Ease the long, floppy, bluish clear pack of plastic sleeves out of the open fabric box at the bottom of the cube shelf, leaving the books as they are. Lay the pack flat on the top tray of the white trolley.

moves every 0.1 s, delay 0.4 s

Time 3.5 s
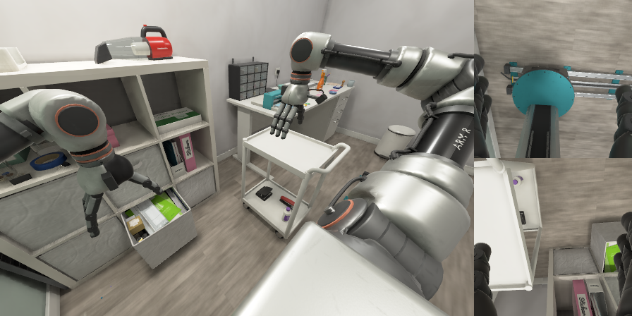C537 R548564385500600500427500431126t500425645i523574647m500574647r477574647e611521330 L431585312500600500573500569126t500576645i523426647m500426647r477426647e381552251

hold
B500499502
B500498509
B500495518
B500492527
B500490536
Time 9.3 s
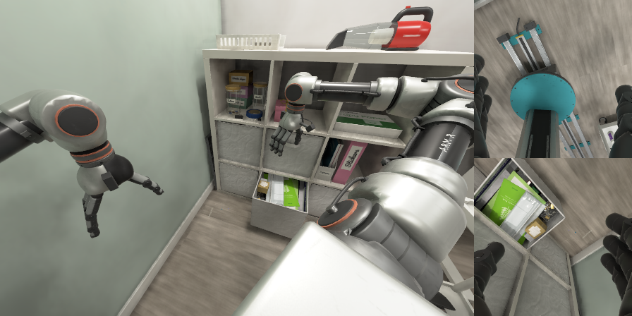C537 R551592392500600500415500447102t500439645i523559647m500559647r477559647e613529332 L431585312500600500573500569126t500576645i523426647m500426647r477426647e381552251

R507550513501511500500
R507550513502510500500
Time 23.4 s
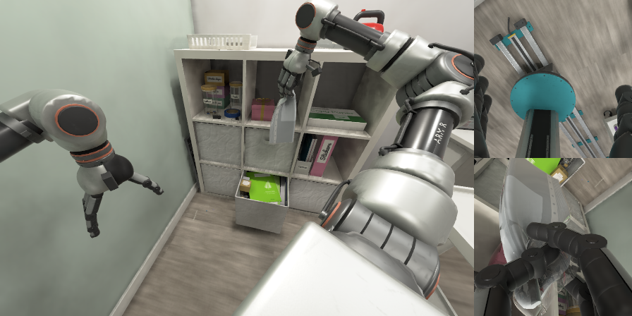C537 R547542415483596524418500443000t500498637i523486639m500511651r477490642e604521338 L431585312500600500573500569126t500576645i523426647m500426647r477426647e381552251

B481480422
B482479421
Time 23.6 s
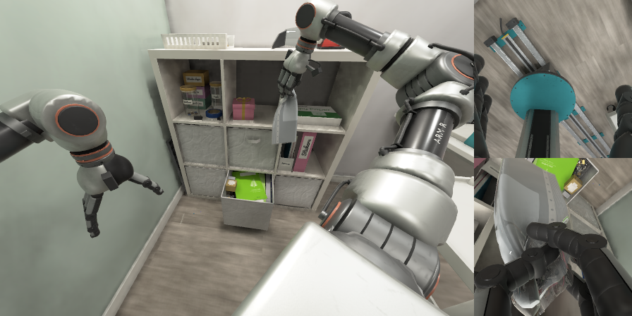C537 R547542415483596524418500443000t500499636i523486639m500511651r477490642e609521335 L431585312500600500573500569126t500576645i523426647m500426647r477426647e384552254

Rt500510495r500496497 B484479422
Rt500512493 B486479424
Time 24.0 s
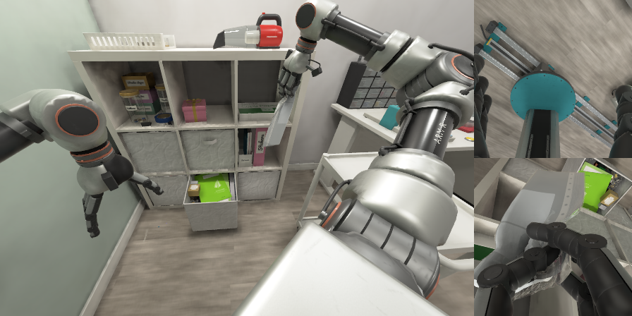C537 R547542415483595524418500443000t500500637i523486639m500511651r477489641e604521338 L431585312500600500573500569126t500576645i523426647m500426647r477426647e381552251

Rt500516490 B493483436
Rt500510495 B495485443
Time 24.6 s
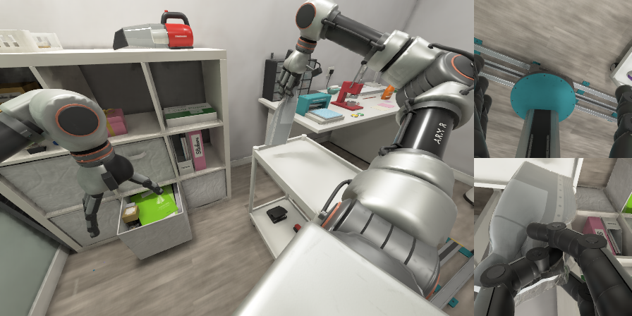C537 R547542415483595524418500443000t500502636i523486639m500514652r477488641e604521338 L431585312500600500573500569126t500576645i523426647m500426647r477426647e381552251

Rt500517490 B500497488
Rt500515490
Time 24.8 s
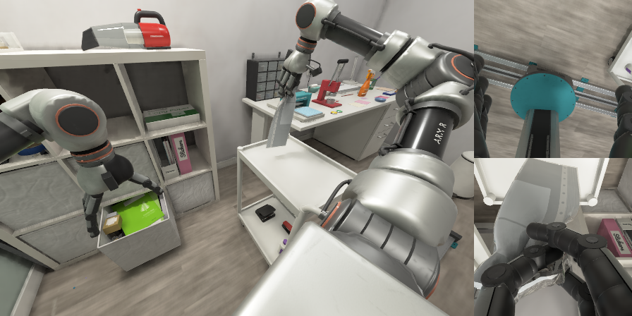C537 R547542415483595524418500443000t500498640i523485639m500513651r477488641e606521336 L431585312500600500573500569126t500576645i523426647m500426647r477426647e382552253

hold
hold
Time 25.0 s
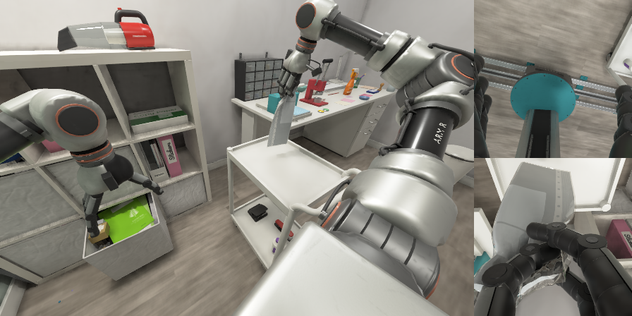C537 R547542415483595524418500443000t500499640i523485639m500514652r477488641e604521337 L431585312500600500573500569126t500576645i523426647m500426647r477426647e381552251

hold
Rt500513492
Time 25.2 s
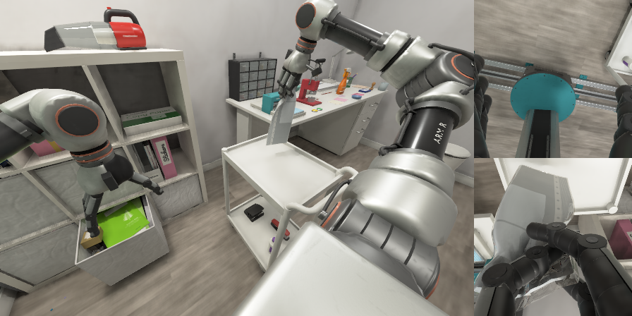C537 R547542415483596524418500443000t500502639i523485639m500515652r477488641e604521338 L431585312500600500573500569126t500576645i523426647m500426647r477426647e381552251

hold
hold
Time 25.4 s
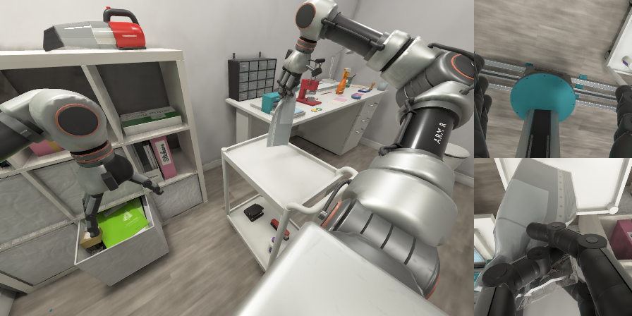C537 R547542415483596524418500443000t500502638i523485639m500515652r477488641e604521338 L431585312500600500573500569126t500576645i523426647m500426647r477426647e381552251

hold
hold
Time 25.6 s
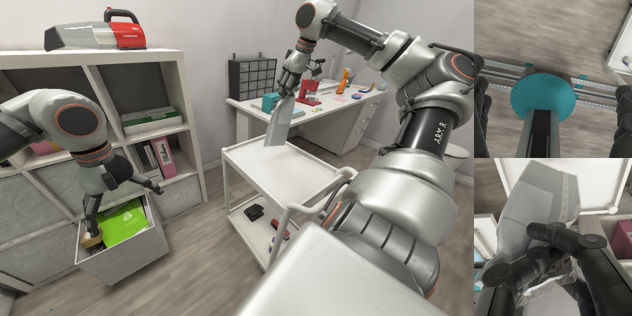C537 R547542415483596524418500443000t500502638i523485639m500516652r477488641e604521338 L431585312500600500573500569126t500576645i523426647m500426647r477426647e381552251

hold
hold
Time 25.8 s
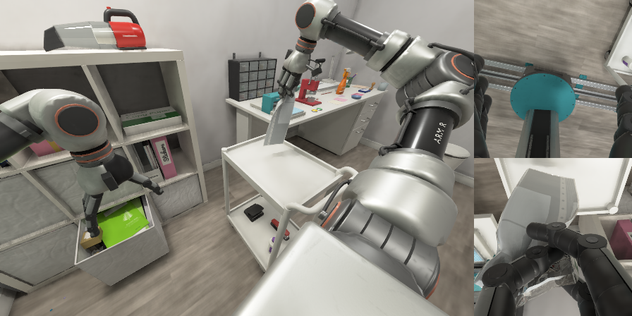C537 R547542415483596524418500443000t500502638i523485639m500516652r477488641e604521338 L431585312500600500573500569126t500576645i523426647m500426647r477426647e381552251

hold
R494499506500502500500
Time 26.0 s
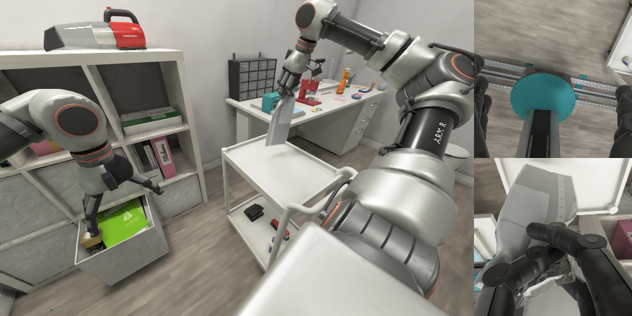C537 R547542415483596524418500443000t500502638i523485639m500516652r477488641e604521338 L431585312500600500573500569126t500576645i523426647m500426647r477426647e381552251

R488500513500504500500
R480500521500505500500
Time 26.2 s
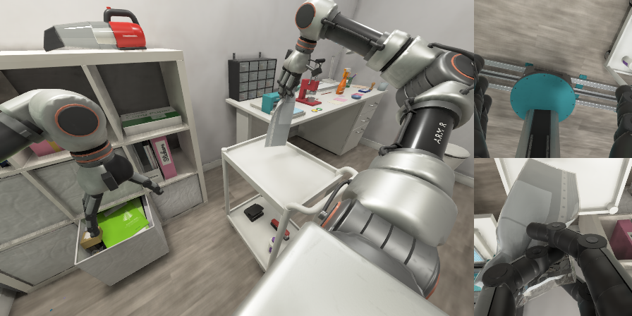C537 R547542415483596524418500443000t500503638i523485639m500516652r477488641e604521338 L431585312500600500573500569126t500576645i523426647m500426647r477426647e381552251

R475500527501507500500
R473500530501507500500
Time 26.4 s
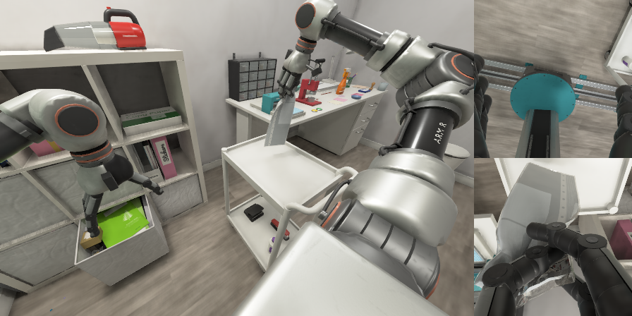C537 R546542415483596524418500443000t500503638i523485639m500516652r477488641e602519338 L431585312500600500573500569126t500576645i523426647m500426647r477426647e381552251

R473501530501507500500t500513492
R474503528501505501500
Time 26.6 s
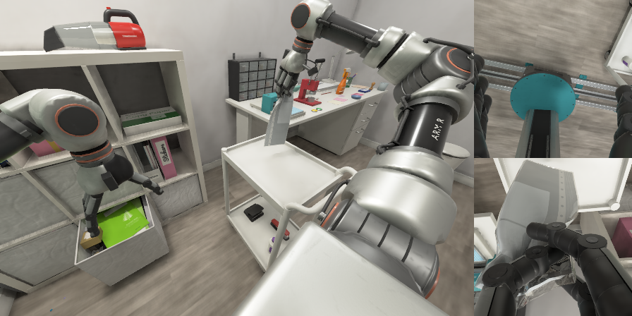C537 R543542419484596524416500446000t500503638i523485639m500516652r477488641e597515340 L431585312500600500573500569126t500576645i523426647m500426647r477426647e381552251

R477506523t500511493
R485511512500501500500
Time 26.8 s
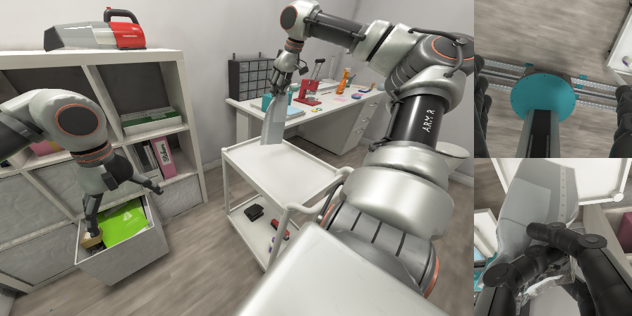C537 R539543424486596525414500450000t500502638i523485639m500516652r477489641e593512341 L431585312500600500573500569126t500576645i523426647m500426647r477426647e381552251

R493516500499501499500
R502517486499500499500t500511494
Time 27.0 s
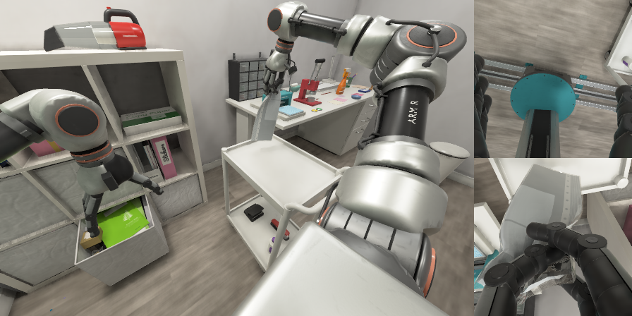C537 R533543430487596525411500454000t500504637i523485639m500516652r477489641e584509345 L431585312500600500573500569126t500576645i523426647m500426647r477426647e381552251

R509516477499500499500
R513516471498500499500
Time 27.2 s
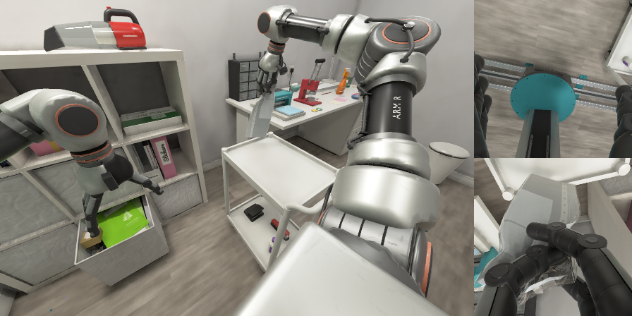C537 R528545435487596526410500456000t500504637i523485639m500516653r477489641e577508348 L431585312500600500573500569126t500576645i523426647m500426647r477426647e381552251

R515517467497500499500t500510495
R515519465496500499500e533515488
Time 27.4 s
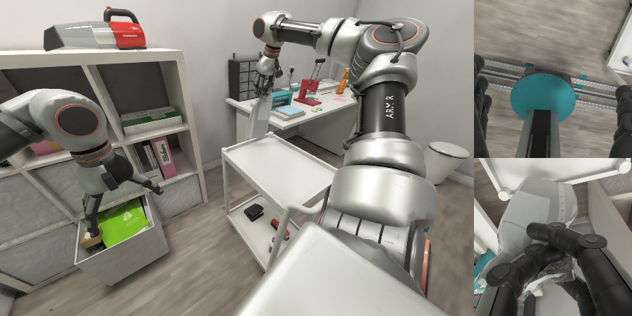C537 R526548436488596525410500456000t500503637i523485639m500516652r477488641e575508349 L431585312500600500573500569126t500576645i523426647m500426647r477426647e381552251

R516520464496500498500
R517522463495500498500
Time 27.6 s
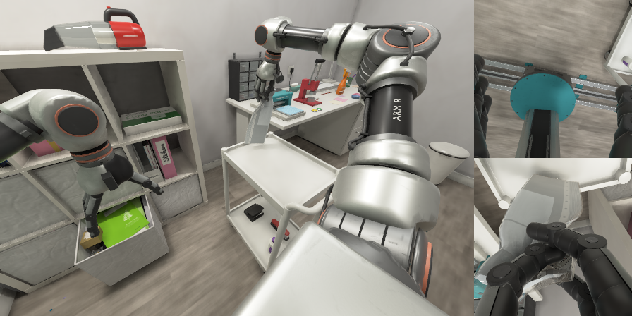C537 R527552431489596524410500456000t500504636i523485639m500516653r477489641e582510347 L431585312500600500573500569126t500576645i523426647m500426647r477426647e381552251

R517524463495500498500
R517526463495500498500
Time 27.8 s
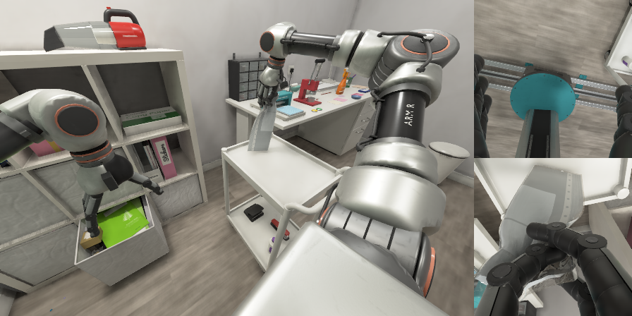C537 R531556424490597522410500456000t500505636i523485639m500517653r477489641e590513344 L431585312500600500573500569126t500576645i523426647m500426647r477426647e381552251

R516527464496500498500e526535490
R515529465496500498500e522517483
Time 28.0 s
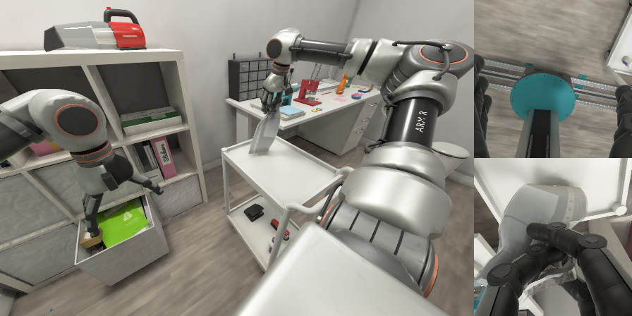C537 R534561416491598520410500456000t500505636i523485639m500517653r477489641e597517342 L431585312500600500573500569126t500576645i523426647m500426647r477426647e381552251

R515531467496500498500e519495475
R515533468497500498500
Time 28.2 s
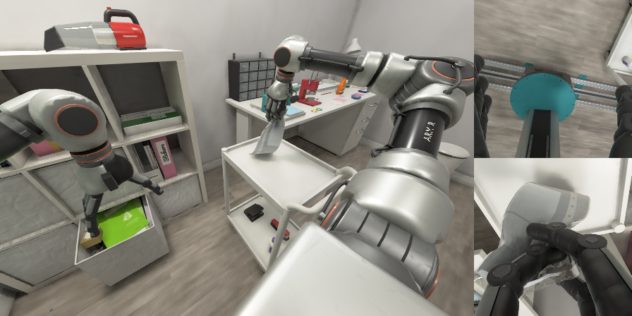C537 R538566408492598517410500456000t500505636i523485639m500516653r477488641e604525340 L431585312500600500573500569126t500576645i523426647m500426647r477426647e381552251

R514533470497500498500
R512531475497500499500
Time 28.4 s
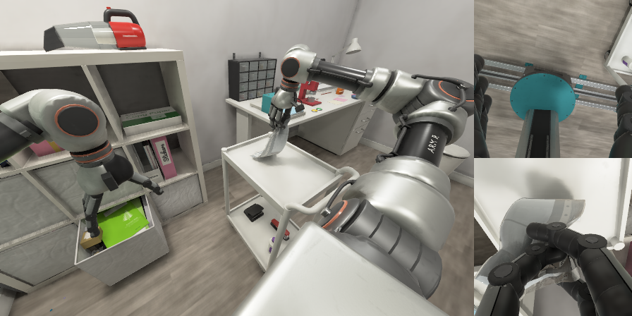C537 R541572400493599515410500456000t500505636i523485639m500516653r477488641e610533337 L431585312500600500573500569126t500576645i523426647m500426647r477426647e381552251

R510528479
R509527481498500499500
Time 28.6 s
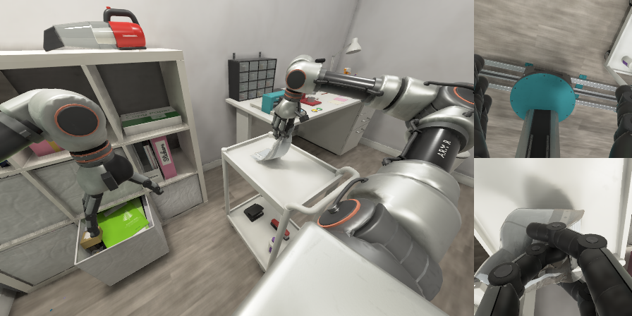C537 R544579392494599512410500456000t500505637i523485639m500517653r477488641e615532332 L431585312500600500573500569126t500576645i523426647m500426647r477426647e381552251

R507526483
R507526484
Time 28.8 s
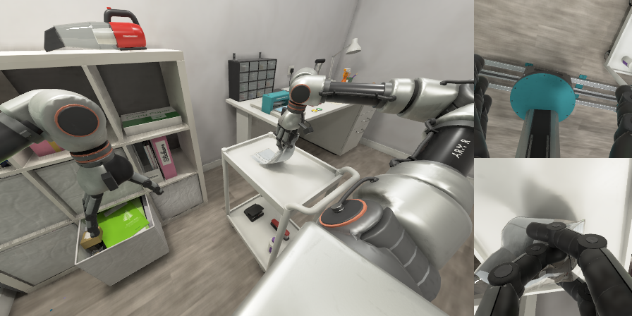C537 R548586386495599511410501456000t500505637i523485639m500517653r477488640e618529326 L431585312500600500573500569126t500576645i523426647m500426647r477426647e381552251

R507525485499500500500
R505520488498500499500
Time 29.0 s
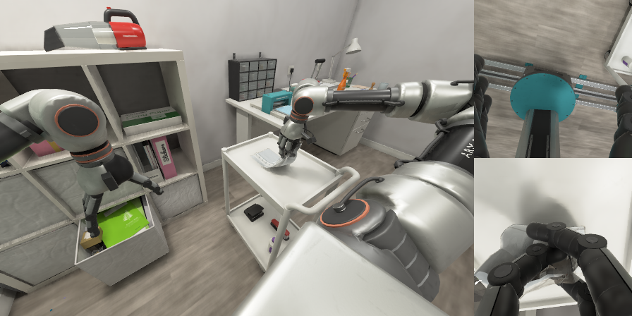C537 R550593381496599509410500456000t500505636i523485639m500517653r477488640e619527322 L431585312500600500573500569126t500576645i523426647m500426647r477426647e381552251

R503513492t500506498
R502507496t500507497
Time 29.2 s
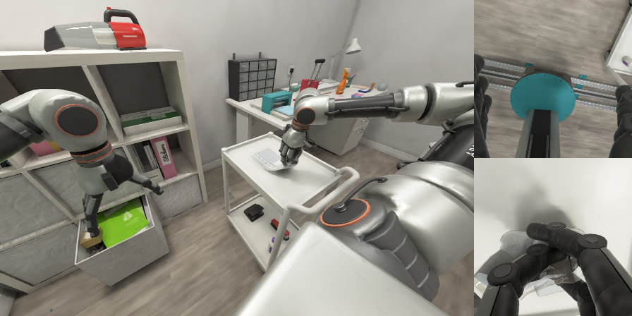C537 R552599377496600508410500456000t500506636i523485639m500517653r477488640e620525320 L431585312500600500573500569126t500576645i523426647m500426647r477426647e381552251

hold
hold
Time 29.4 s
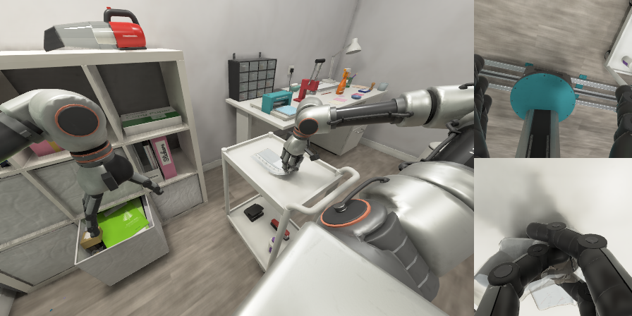C537 R553605374496600508410500456000t500507634i523485639m500518653r477488640e621524318 L431585312500600500573500569126t500576645i523426647m500426647r477426647e381552251

Rt500506498
hold
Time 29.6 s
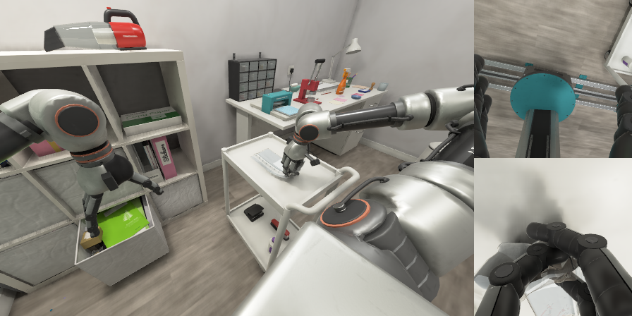C537 R554608372497600507410500456000t500506635i523485639m500518653r477487640e621524318 L431585312500600500573500569126t500576645i523426647m500426647r477426647e381552251

Rt500508496
hold
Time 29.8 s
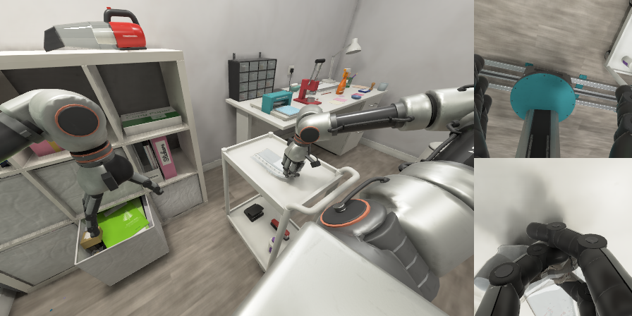C537 R554608371497600507410500456000t500507634i523485639m500517653r477487640e621524318 L431585312500600500573500569126t500576645i523426647m500426647r477426647e381552251

hold
Rt500509495
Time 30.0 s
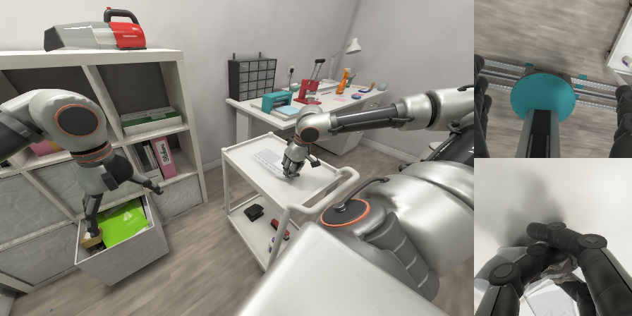C537 R554608371497600507410500456000t500506636i523485639m500517653r477487640e621524317 L431585312500600500573500569126t500576645i523426647m500426647r477426647e381552251

hold
hold
